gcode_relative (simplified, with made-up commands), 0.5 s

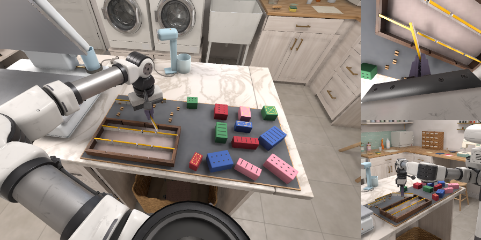R 678 199 960, 0 0 -100, -59 81 0, 3. Base. Head 9 49. Camera 247 12 1451, 65 10 -75, 15 -99 0

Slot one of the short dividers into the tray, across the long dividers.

G91 G1 X-72.1 Y21.1 Z-11.1 A0.3 B-0.2 C-30.9 S0.1
